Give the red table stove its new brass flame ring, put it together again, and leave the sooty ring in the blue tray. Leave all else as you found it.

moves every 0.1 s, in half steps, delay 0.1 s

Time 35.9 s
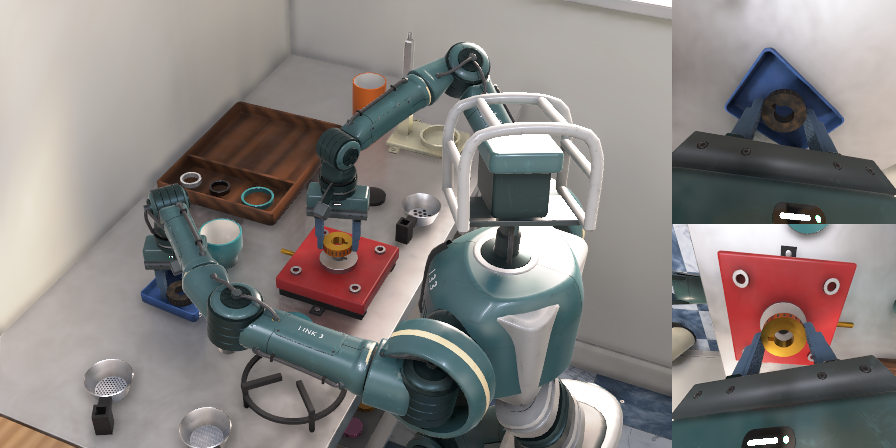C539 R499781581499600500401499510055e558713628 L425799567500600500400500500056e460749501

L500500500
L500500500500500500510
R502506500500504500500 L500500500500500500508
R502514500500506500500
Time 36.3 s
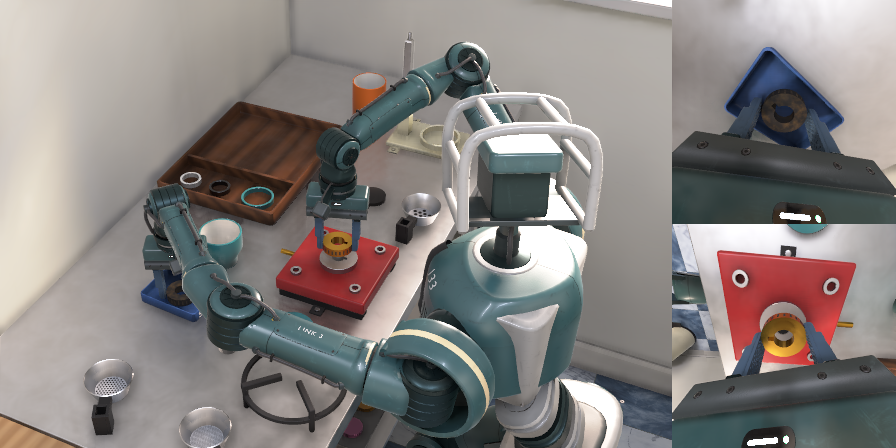C539 R499781581499600500401499511055e558713628 L425799567500600500400500500065e460749501

R502518502500506500500
R500520500500506500500
R500518500 L500498500
R502514500 L500494498
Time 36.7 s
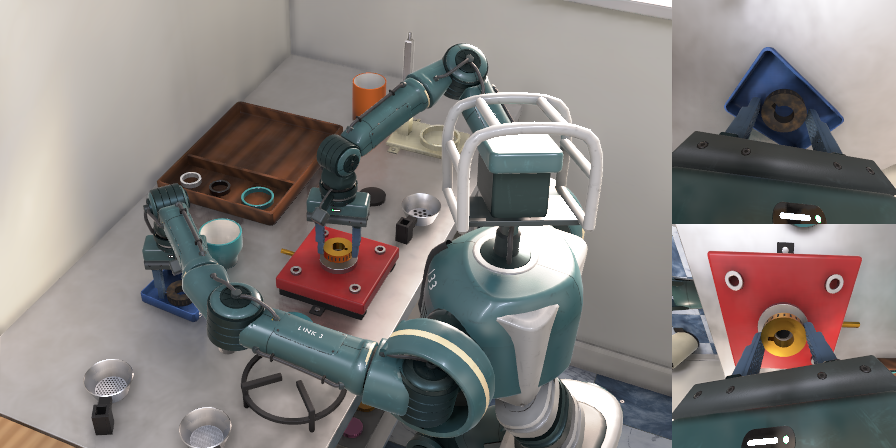C539 R500785581499600500401499515055e557714628 L425799567500600500400500500064e460749501

R500510500 L500476498
R500508500 L500456500
R500508500 L500456500
L502468500
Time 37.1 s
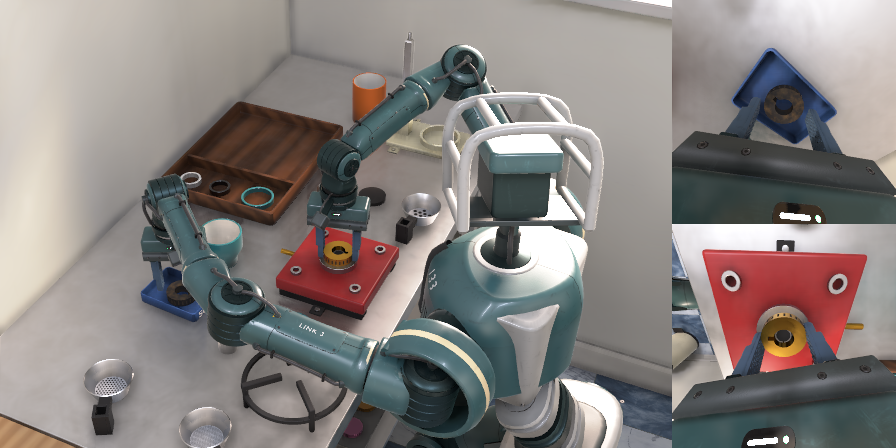C539 R500786581499600500401499515055e556714628 L425793567500600500400500500064e460747502

L500484502
hold
L500500500
hold
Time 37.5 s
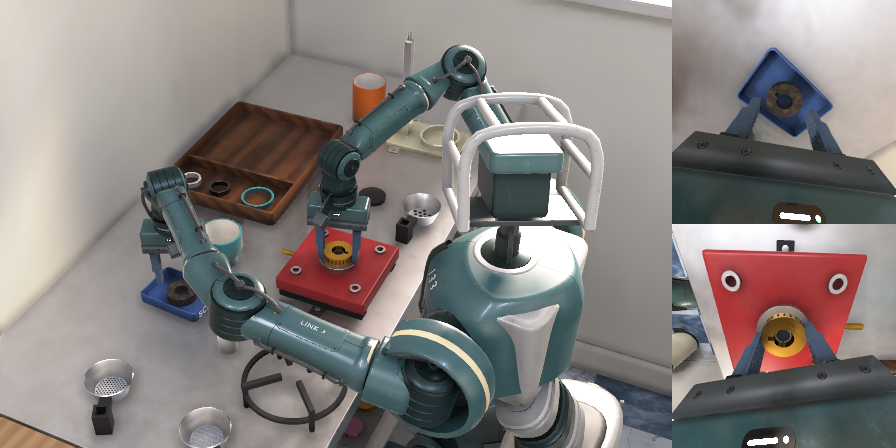C539 R500786581499600500401499515055e556715628 L425790567500600500400500500064e461745502

R500500500500500500500
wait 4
R500498500
hold
hold
hold
R500500500500500500514 L500486498500498500466
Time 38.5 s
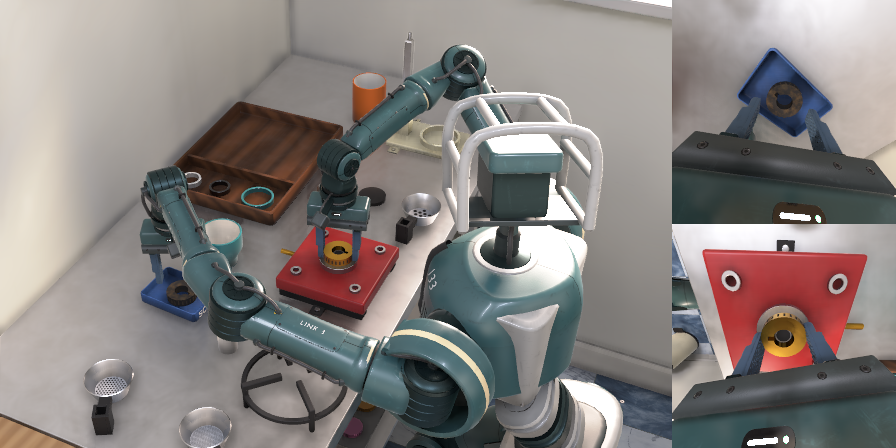C539 R500786581499600500401499515055e556714628 L425790567500600500400500500064e461745502

L505470495500496500500
L522454478500490500500
R500498500 L540450459500486500500
R500490498 L558460440500486500500
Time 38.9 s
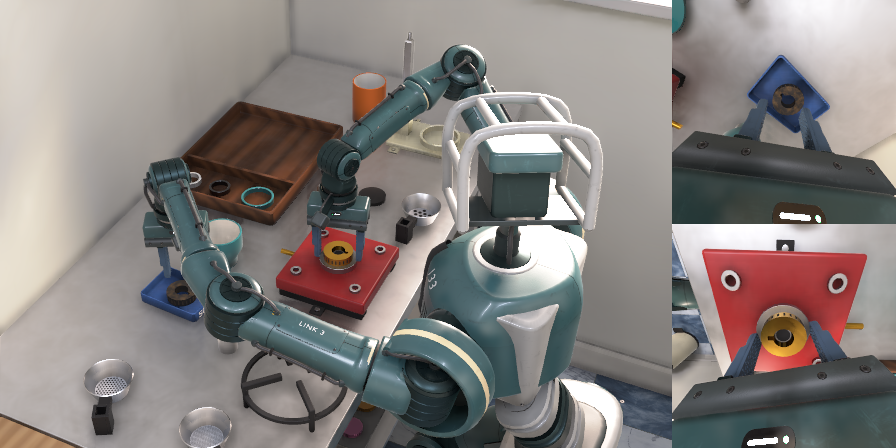C539 R500786581499600500401499515069e556714628 L429782564500600500400500495041e460742499

R502480502498500500507 L570478428500486498500e479490403
R506468523 L575490422500486498500e488490402
R513464549 L577498423498488498500
R522474577500498500500 L579500423498488498500
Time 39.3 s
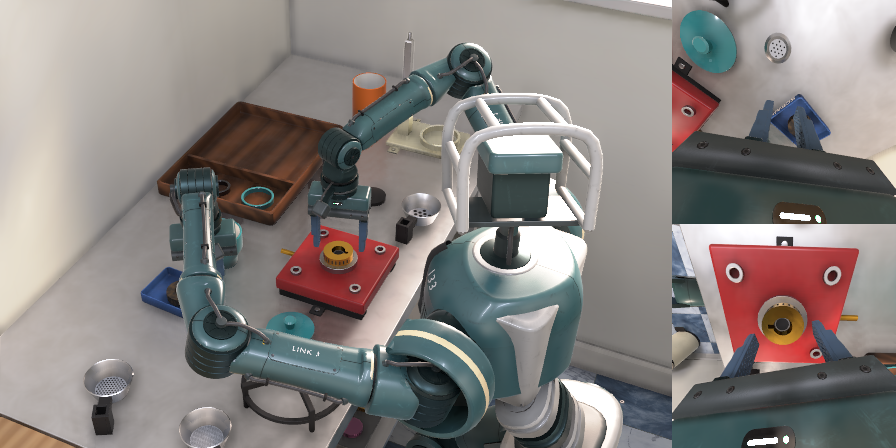C539 R501781585499600499401500515076e559714629 L444778548500600500401500485030e456739479

R527486597e566518539 L577500423498486498500
R530496603500498500500e566524537 L577500423498486498500
R529500605502498500500e565530532 L577500423500488498500
R529502605502498500500e560532527 L577500423500488498500
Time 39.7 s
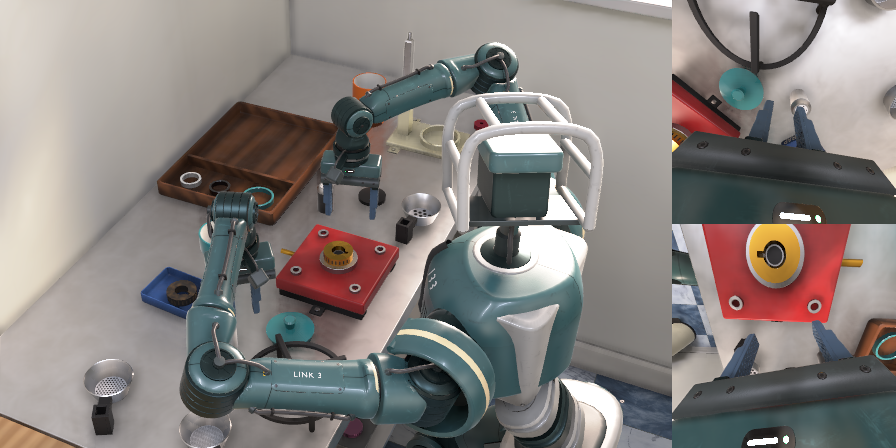C539 R506778606499600499401499514076e573718637 L461778532500600500403500475030e457740461

R529502605e555532522 L575502424498488498500
R528504603500498500500e550530517 L562504438498490498500
R528508603500496500500 L547506454498492498500
R527524597 L530506469498494498500
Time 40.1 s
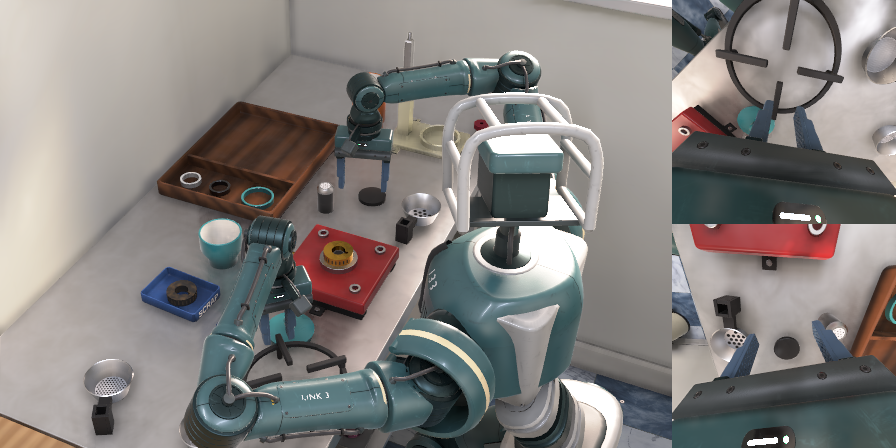C539 R513778629499600499401499512076e586726643 L475779517500600500405500467030e460740446

R525542584502498498500 L517504483
R516550556 L507504493500498500500
R507548528 L502504498
R502534511
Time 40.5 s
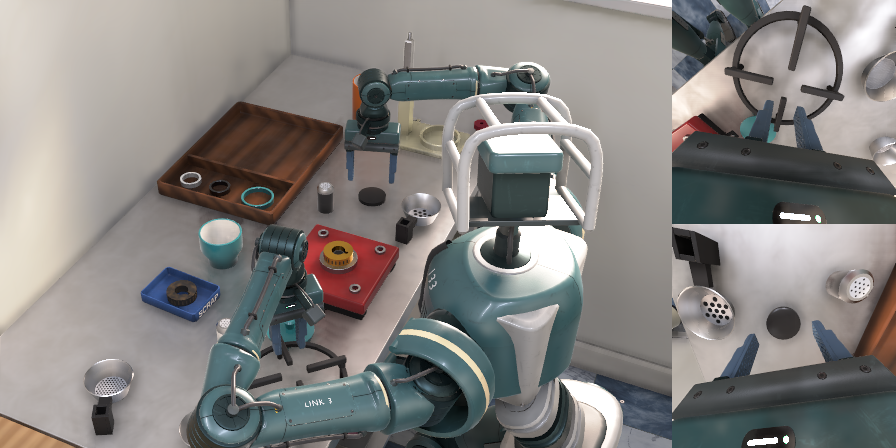C539 R517787644500600499401500511076e592733646 L479780514500600500406500465030e462741442

R501518504
R500508500
R500504500e502510502
Re502510502
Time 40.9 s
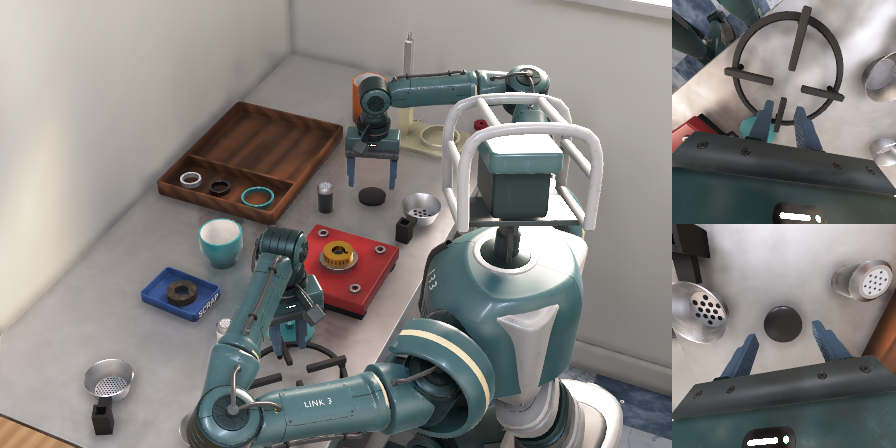C539 R517791645500600500401500511076e593735646 L479780514500600500406500465030e462741442

hold
hold
hold
R500508498
R502518498
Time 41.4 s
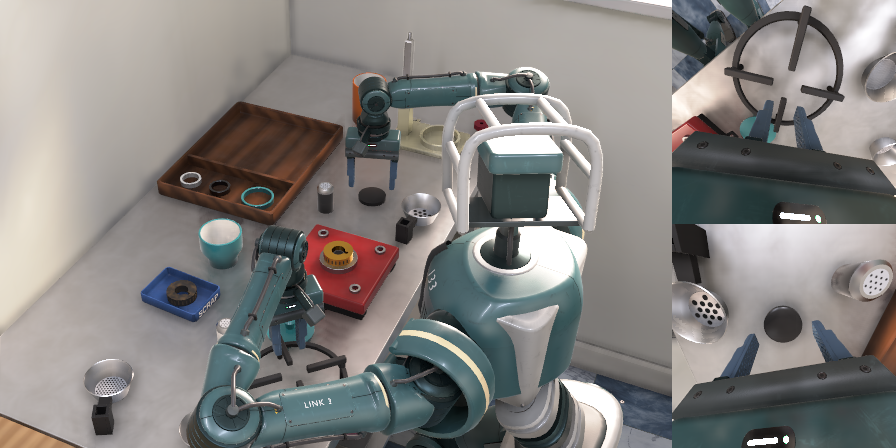C539 R517791645500600500401500511076e593736647 L479780514500600500406500465030e462741442

R502530500
R502536500
R502532500
R500522500
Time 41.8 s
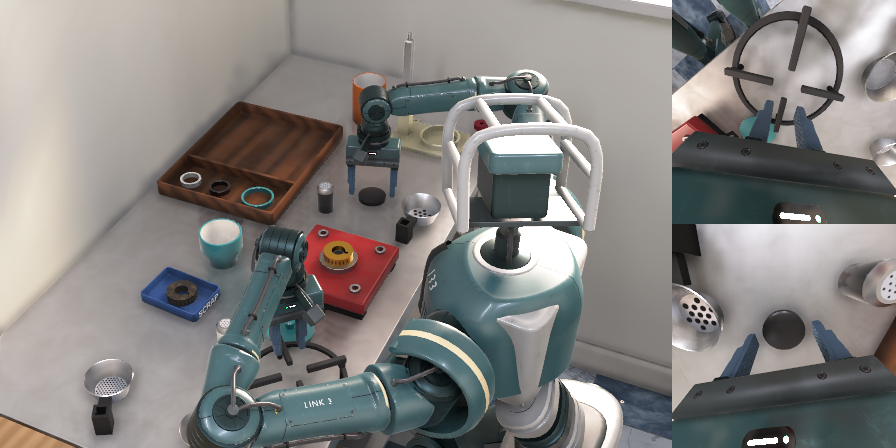C539 R518797645500600500401500511076e593738647 L479780514500600500406500465030e462741442

R500510500
hold
R500500500500500500477
hold
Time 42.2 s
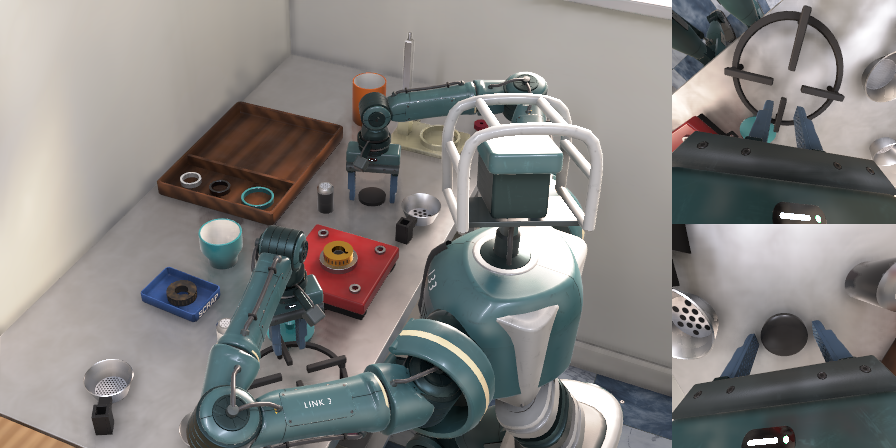C539 R518800645500600499401500511076e593739647 L479780514500600500406500465030e462741442

R500500500
hold
R500498500
R500486500
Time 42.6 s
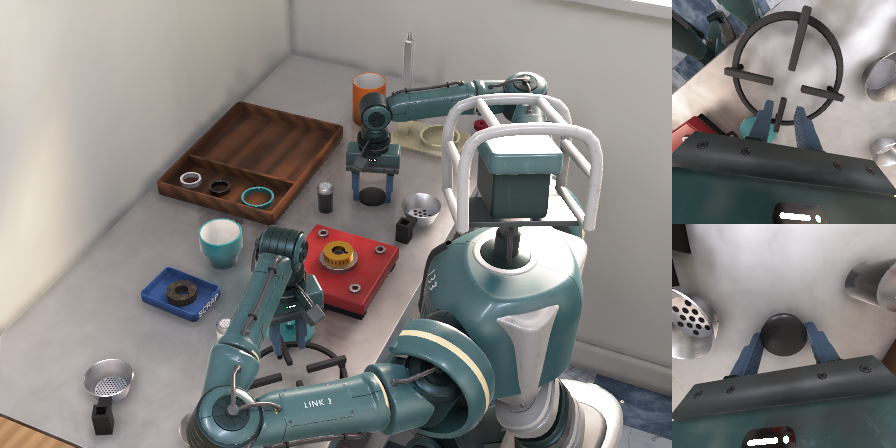C539 R518800645500600499401500511059e593739647 L479780514500600500406500465030e462741442

R500470500500498500492
R498442500
R497420495e499472494
R492408478e492462490
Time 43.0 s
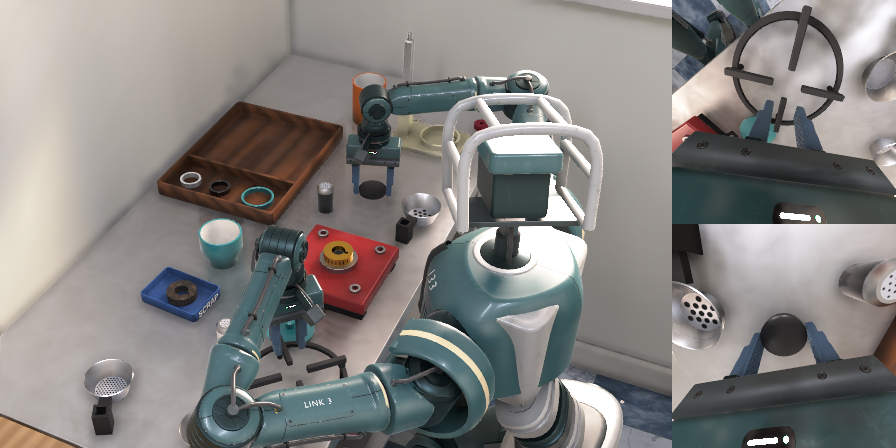C539 R518793645500600499400500510058e593738647 L479780514500600500406500465030e462741442

R487412459e484460489
R481432436e476464487
R475456416e468468488
R473478405e460468486
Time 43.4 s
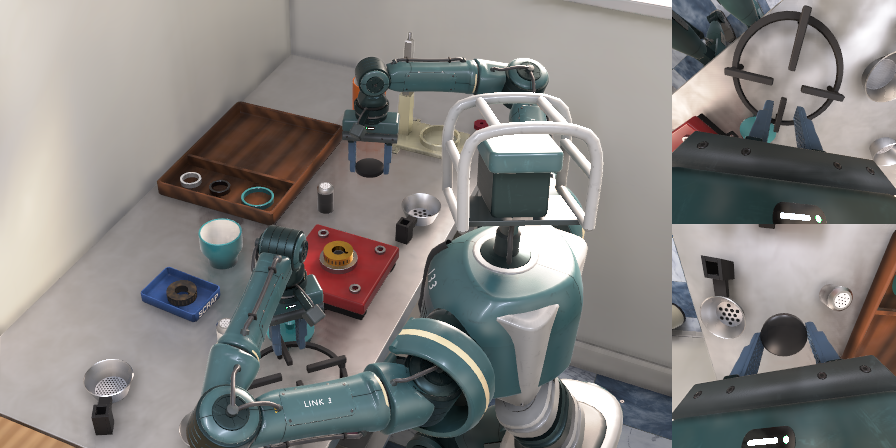C539 R515775636500600500401500510058e590730645 L479780514500600500406500465030e462741442

R472490401e456468484
R472498399e451470481
R470500399e447470478
R470500399e442468473
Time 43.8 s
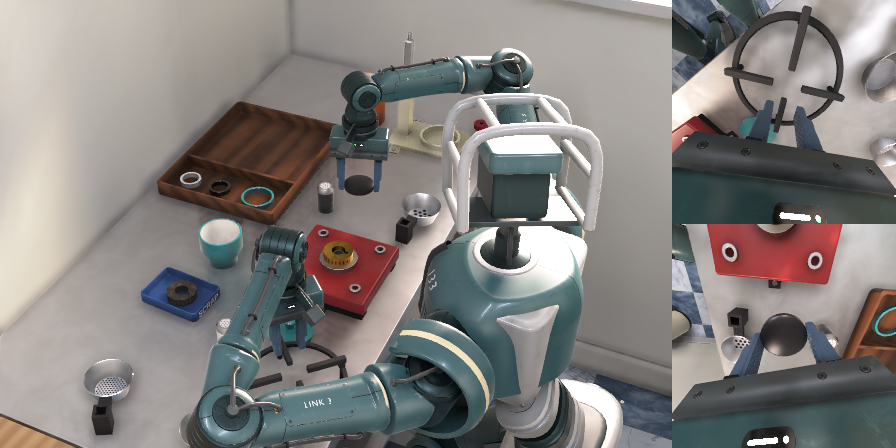C539 R509773615500600500401500510058e580723641 L479780514500600500406500465030e462741442

R472500399
R473502403
R474508410
R479514429
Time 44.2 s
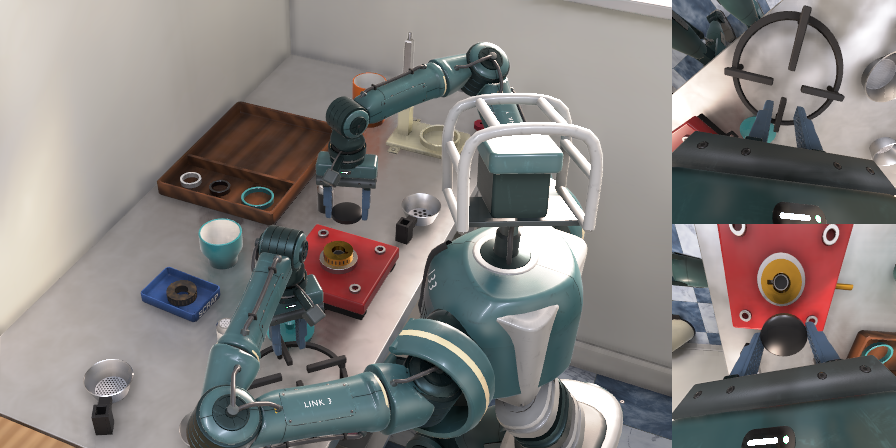C539 R503773593500600500400500510058e566716634 L479780514500600500406500465030e462741442

R486518453
R492518476
R498514491e493496495
R500508498
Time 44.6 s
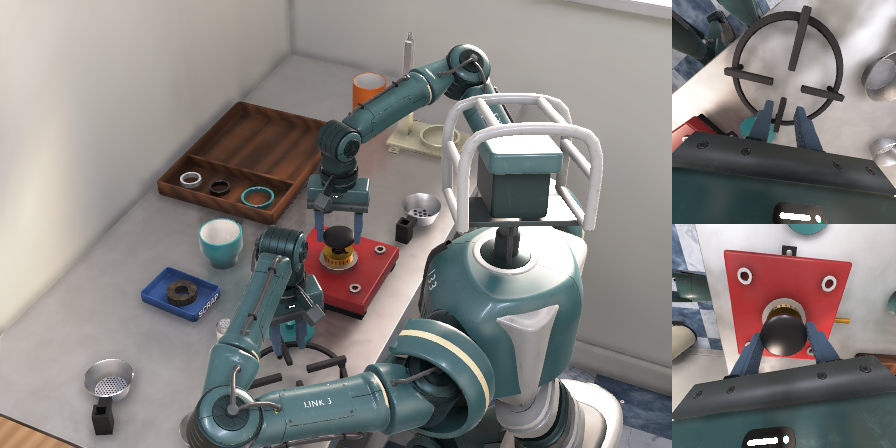C539 R500777581500600500400500510058e558715629 L479780514500600500406500465030e462741442

R500502500
hold
hold
hold
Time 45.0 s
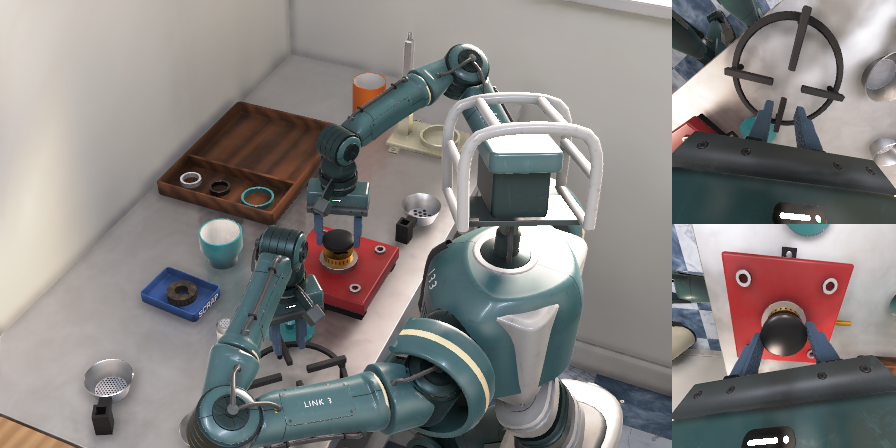C539 R500778581499600500400499510058e557714629 L479780514500600500406500465030e462741442

R500506500
R502514500
R502516500
R500514502
R500512502
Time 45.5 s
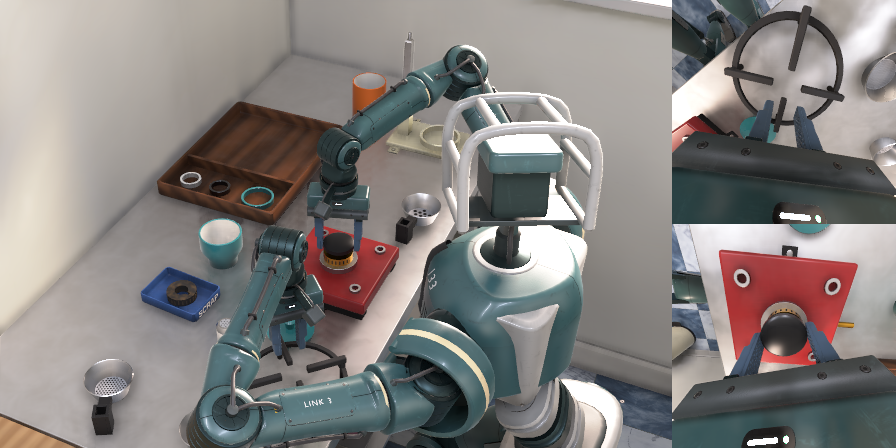C539 R500781581499600500400499510058e557715629 L479780514500600500406500465030e462741442

R500512500
R500510498
R500508498
hold
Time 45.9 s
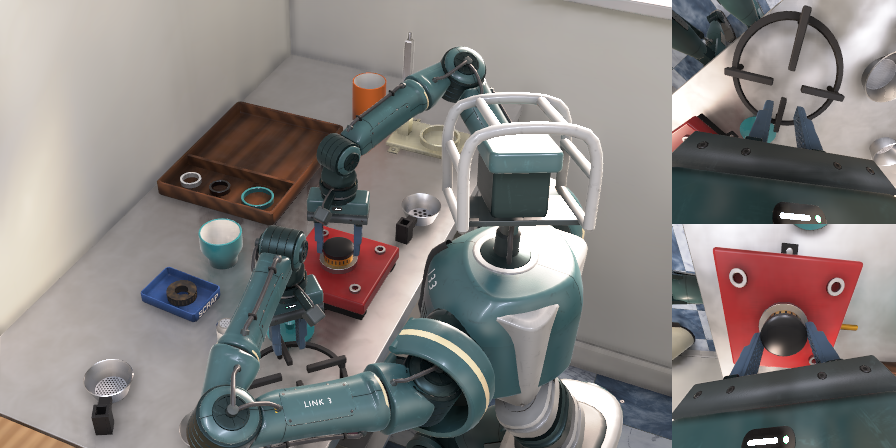C539 R500783581499600500400499510058e556716630 L479780514500600500406500465030e462741442

hold
R500500500
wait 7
R500500500500500500513 L499506504
L496516509
L493528517
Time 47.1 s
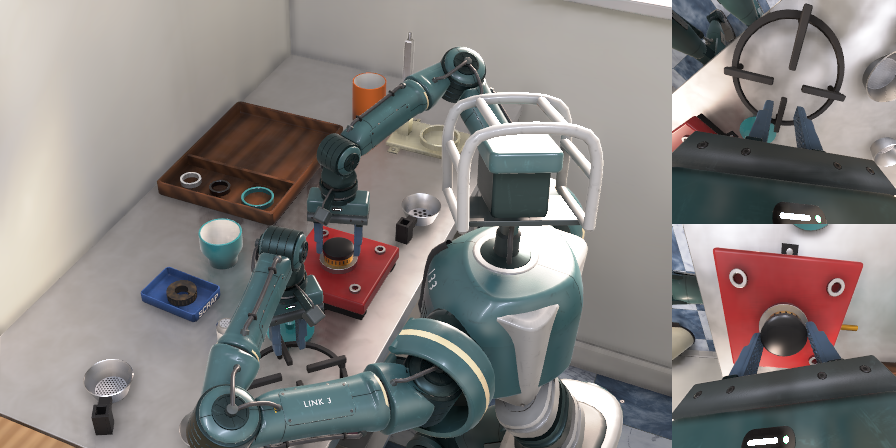C539 R500783581499600500400499510065e556716630 L479781514500600500406500465030e462741443

R500498500 L492536523
R500488500 L495538517
R502474502 L497536507
R504446513 L500528502
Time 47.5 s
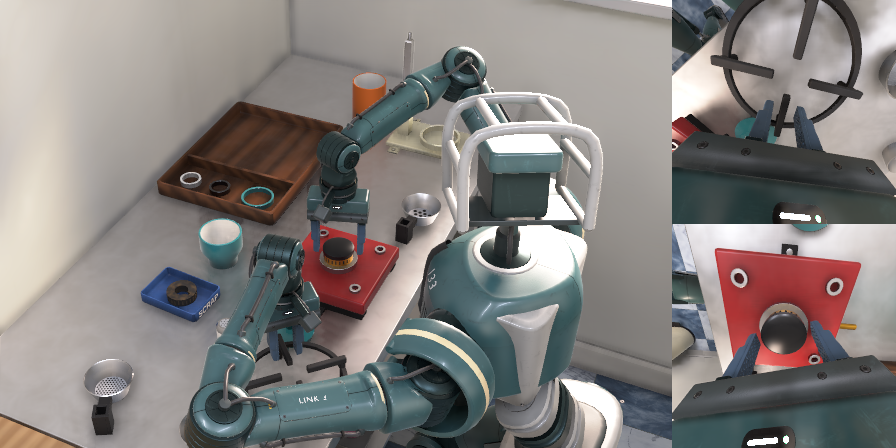C539 R500782581499600500400499510071e557716630 L477789518500600500406500465030e460744446

R509426528 L500520500500500500470
R518432554 L500512500
R527452582e564504528
R533474598
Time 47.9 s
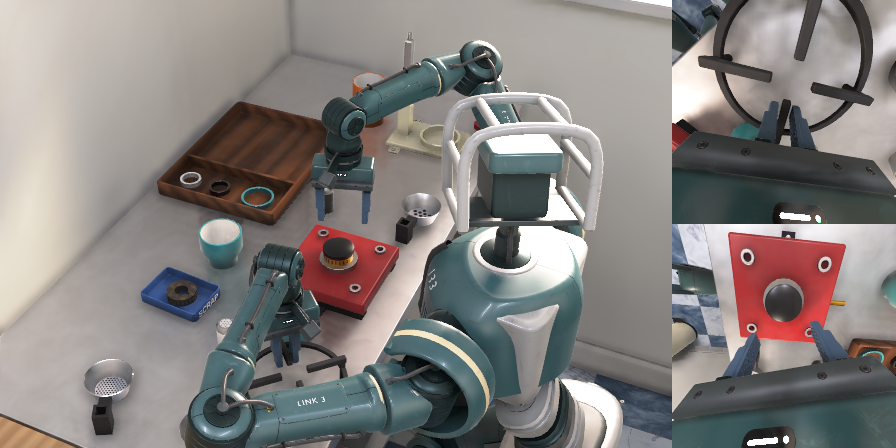C539 R503768590499600500400499510071e564714632 L477793518500600500406500465013e459746446

R536492602
R536500602
R536502602 L500496500
R536502604e558528519 L500486500
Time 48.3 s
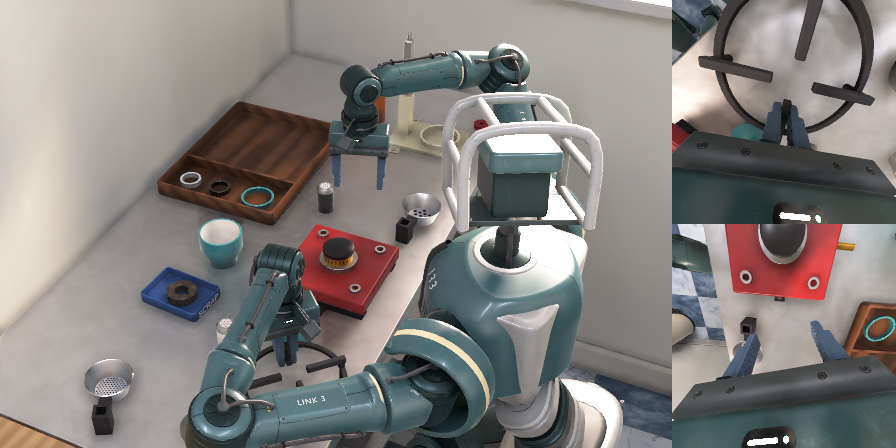C539 R510765612499600499400499510071e579720640 L477793518500600500406500465010e459746446

R536502604 L500470500
R536500602 L500442502
R535502598 L501416506
R528502578502502500500 L507404520e500450533
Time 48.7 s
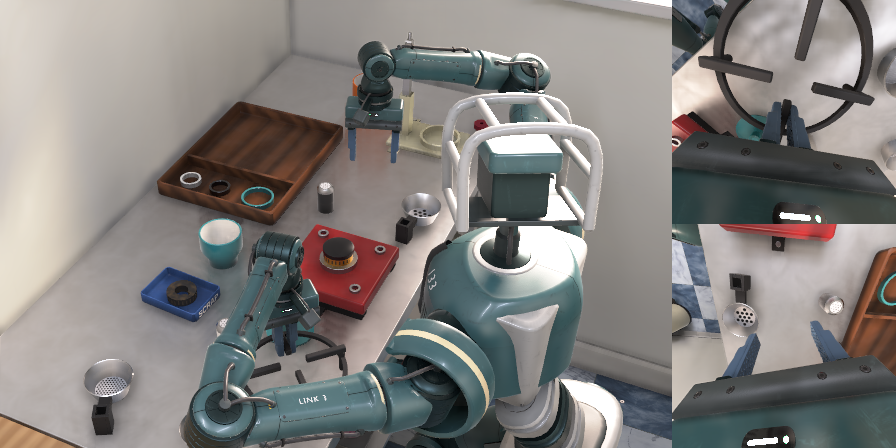C539 R518766635500600499401500510071e590727644 L477784519500600500406500465010e460744446

R520500559 L511408539e499444551
R511500537 L517430562e496450575
R507500520 L521454583e495460593
R502500509 L523476594e497470601
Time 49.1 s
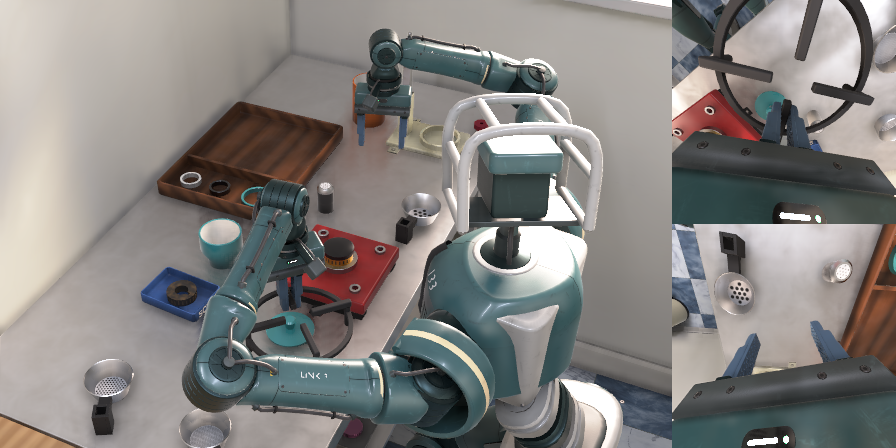C539 R522766647500600500401500511071e595731645 L480767529500600500406500465010e459733457

R501500504 L524492598e504476600
L526498598e510482600
L526498598e516486599
L526500600e523490598
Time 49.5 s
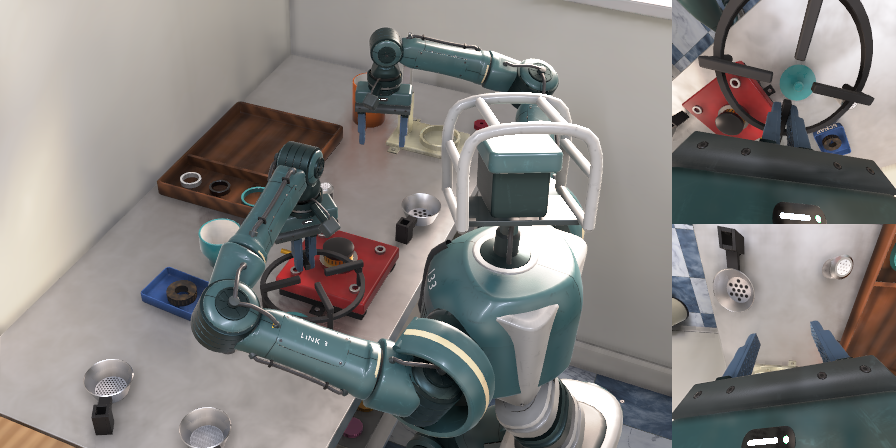C539 R522766647500600500401500511071e595731645 L485765551500600500406500465010e460727479

L524500600e529492595
L524500600e536494592
L524502598e542498591
L523510594e545504588
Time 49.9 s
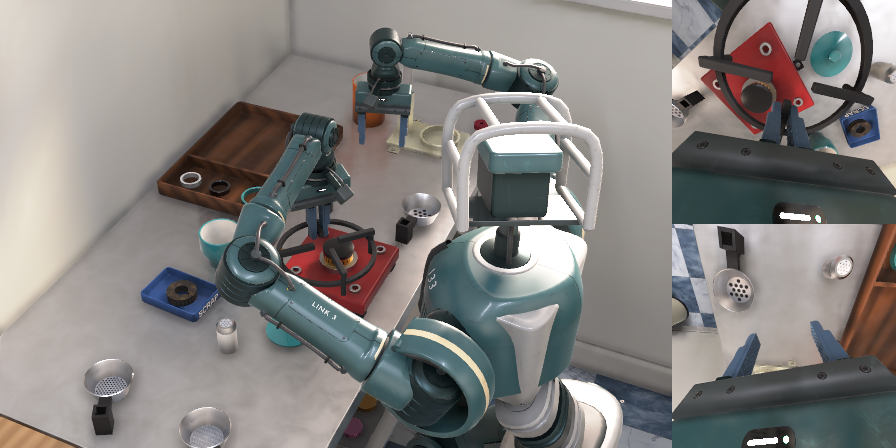C539 R522766647500600500401500511071e595731645 L491765573500600500406500465010e466725501

L521520585e543512577
L515528562e531516555
L508530536e517516532
L501522514e506512513
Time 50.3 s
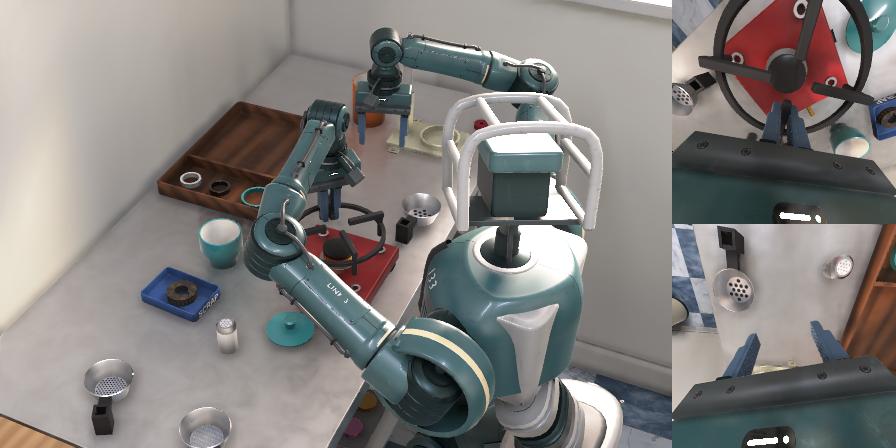C539 R522766648500600500401500511071e595731645 L495770589500600500406500465010e475727517

L499512504e501506504
L500504500e500502502
L500502500e500502502
Le502500502
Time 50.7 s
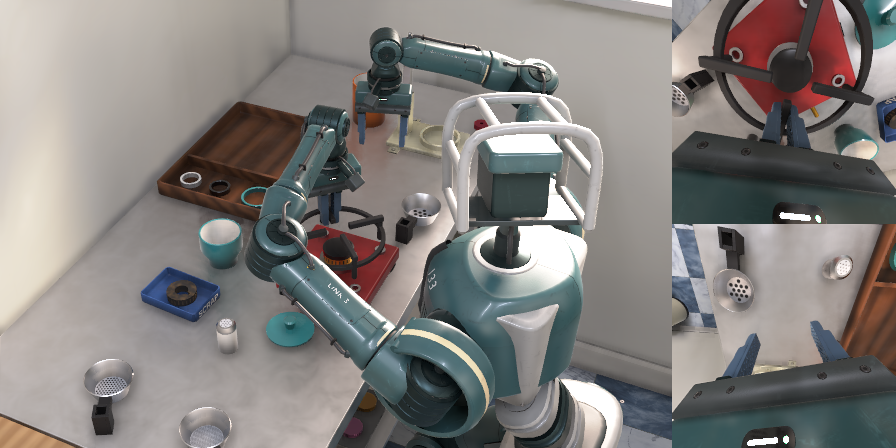C539 R522765647500600500401500511071e595731645 L495773591500600501406500465010e475729519

L500498498496500499500
hold
hold
L502506498
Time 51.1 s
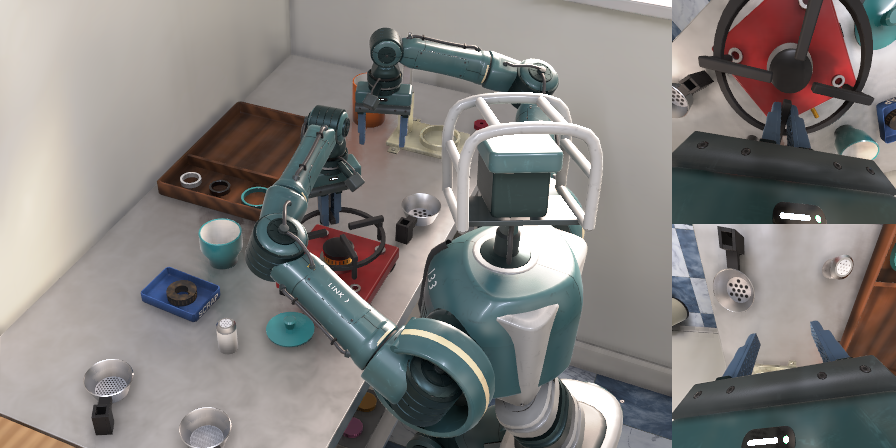C539 R522766647500600500401500511071e595731645 L495773590500600499406500465010e476730519

L503518496
L503522494
L501518496
L500512498
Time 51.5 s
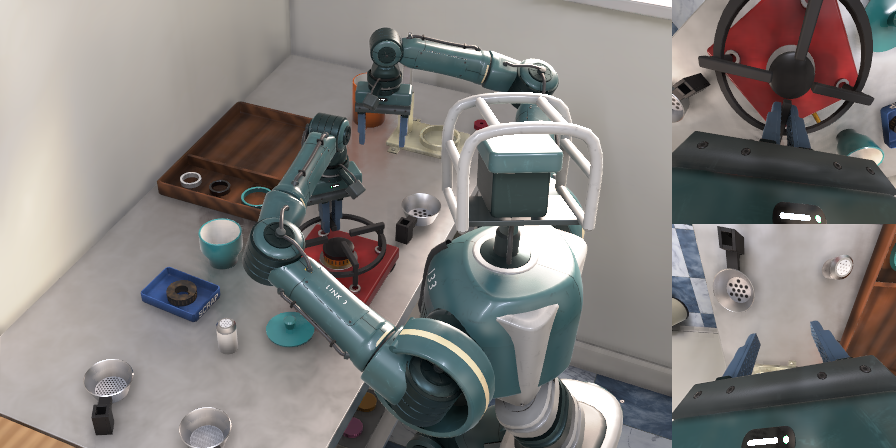C539 R522766647500600500401500511071e595731645 L495778590500600500406500465010e475731519

L500510498
L500510498
L500508498
L500502498
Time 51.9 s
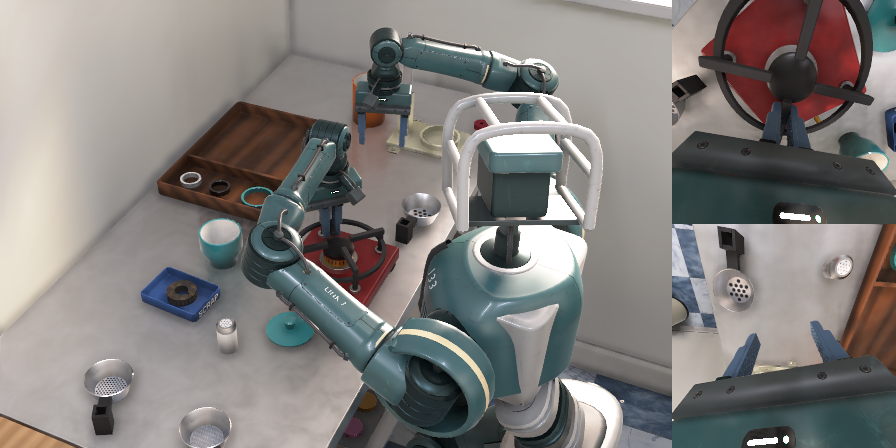C539 R522766647500600500401500511071e595731645 L495781590500600500406500465010e474733519

L500502498
hold
hold
L500496500498500500500
R500500500
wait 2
L500500498500500500511
hold
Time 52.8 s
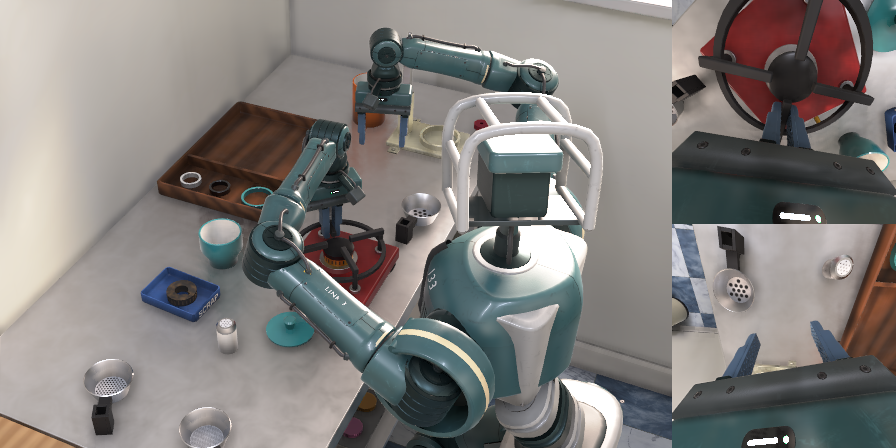C539 R522766647500600500401500511071e595731645 L495781590500600499406499465010e474733519

hold
hold
hold
L500494500
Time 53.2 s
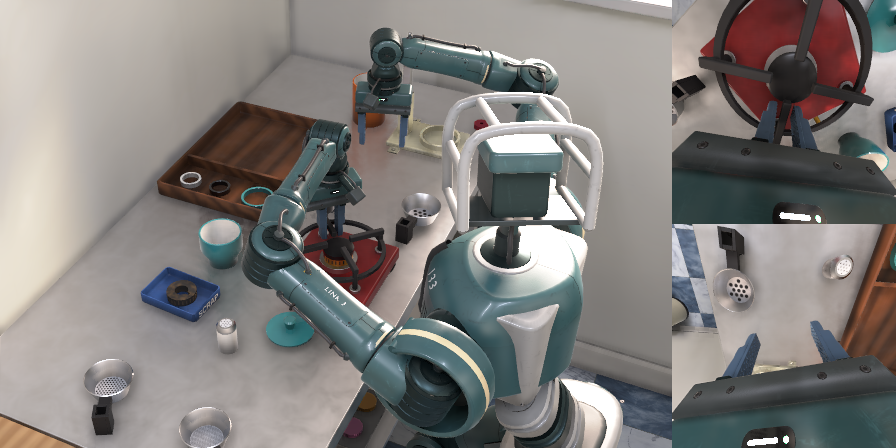C539 R522766647500600500401500511071e595731645 L495781590500600499406499465021e474733519

L500484500500500498539
L500460498
L500434498
L495416493
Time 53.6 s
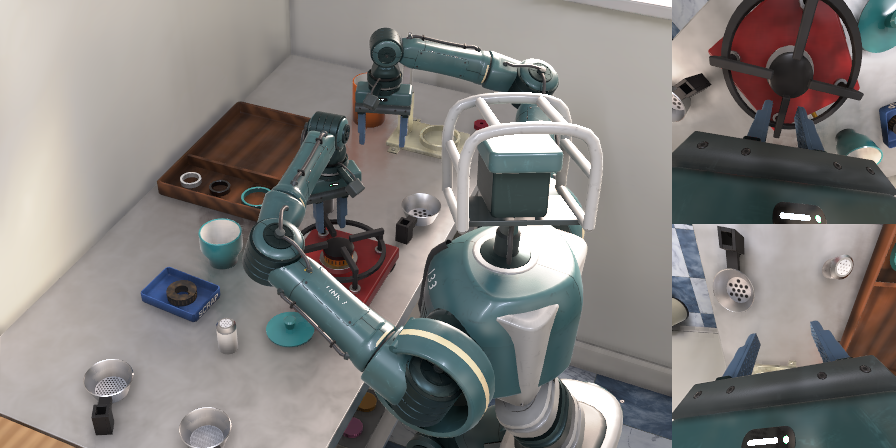C539 R522766647500600500401500511071e595731645 L495774590501600499406500465037e474731519

L487412481
L475422461e494460464
L462440440e480462441
L454464430e473466426
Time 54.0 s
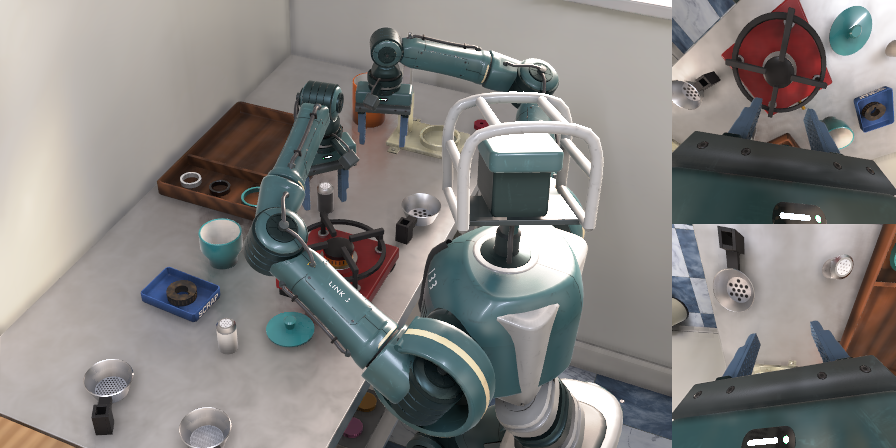C539 R522766647500600500401500511071e595731645 L492756583500600500406500465060e476723515

L454484428500500500500e469480425
L462494440
L472500456
L482502474
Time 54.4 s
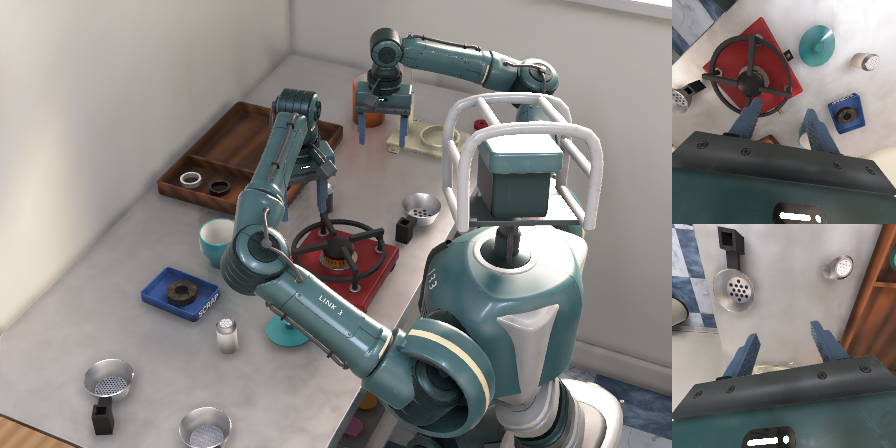C539 R522766647500600500401500511071e595731645 L483753569501600500406501465060e469719500

L490500486
L495500493
L499500496
hold
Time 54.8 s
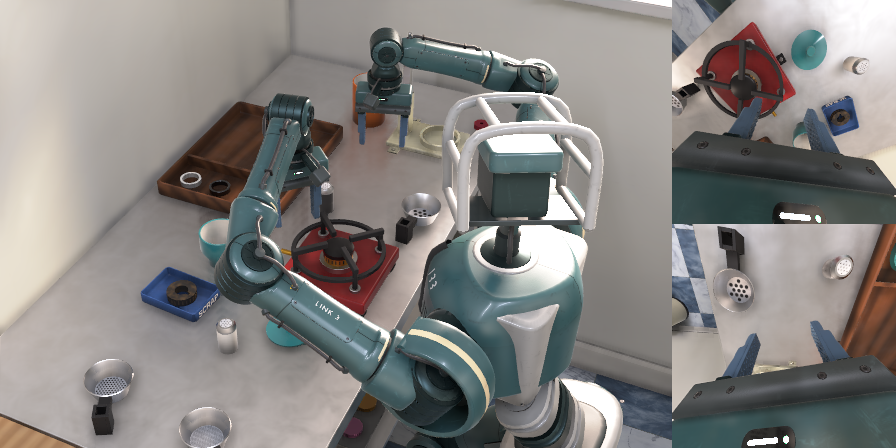C539 R522766647500600500401500511071e595731645 L481753566501600500406500465060e467720496

hold
hold
hold
hold
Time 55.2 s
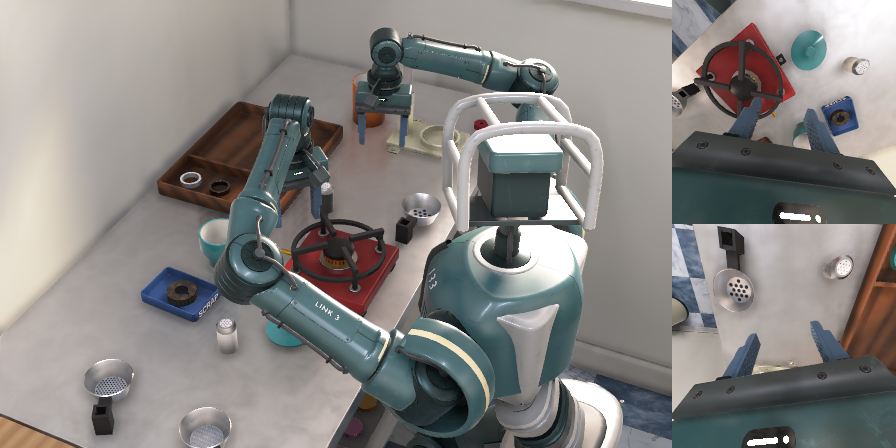C539 R522766647500600500401500511071e595731645 L481753566501600500406500465060e467720496

hold
hold
hold
hold
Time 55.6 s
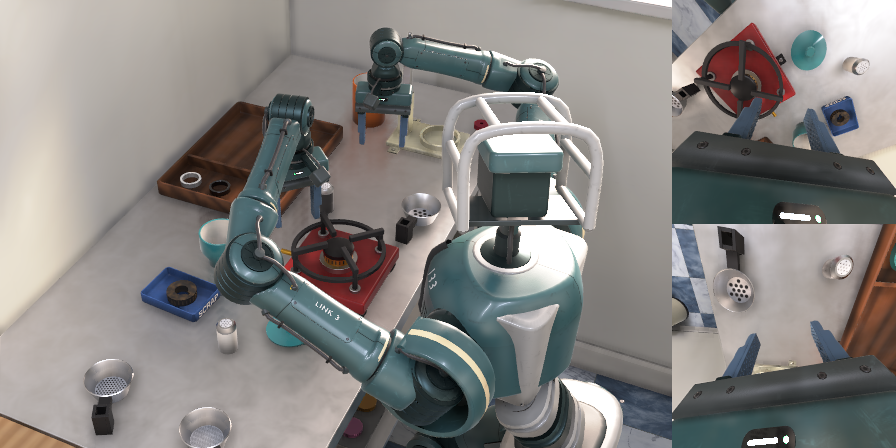C539 R522766647500600500401500511071e595731645 L481753566501600500406500465060e467720496

done
